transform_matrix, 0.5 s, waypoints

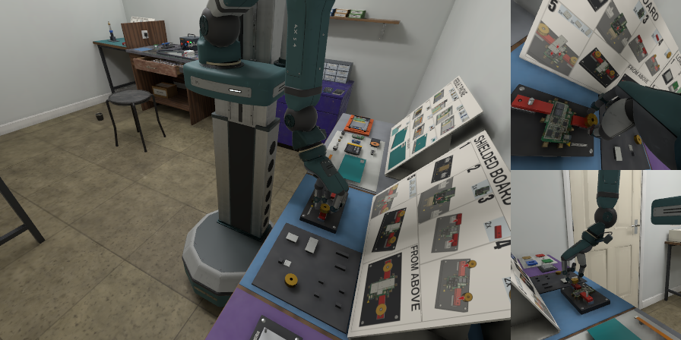R 250 430 49, 1 1 -100, 43 90 2, 7, tips 6 30 124, 23 59 126, 7 45 69. Base. Camera 742 462 483, -73 -35 -58, -46 89 4
matrix: -0.904 0.427 0.012 0.250 0.427 0.904 0.014 0.430 -0.004 0.018 -1.000 0.049; gripper: 0.007; thumb: 0.006 0.030 0.124; index: 0.023 0.059 0.126; middle: 0.007 0.045 0.069
base: 0.000 0.000 0.000

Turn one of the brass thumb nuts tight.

gripper: 0.000; thumb: 0.015 0.027 0.125; index: 0.015 0.063 0.126; middle: 0.007 0.045 0.068
